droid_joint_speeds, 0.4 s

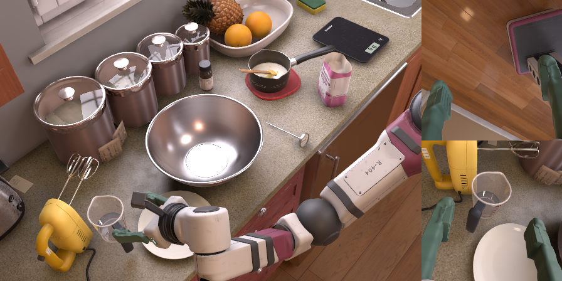R joints 54 -6 65 -45 -84 -126, 649 -224 150, 61 -57 -56, -68 -73 0, 83. L joints -4 132 129 -57 62 -149, 271 288 187, 0 0 -100, 0 -100 0, 100. Torso joints 665. Camera 546 265 923, -7 -64 -76, -98 18 -6

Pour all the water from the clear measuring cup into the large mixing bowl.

[0.01, 0.00, 0.00, 0.00, -0.01, 0.00, 0.17, 0.03, -0.02, -0.01, 0.00, 0.04, 0.00, 0.00, -0.088]
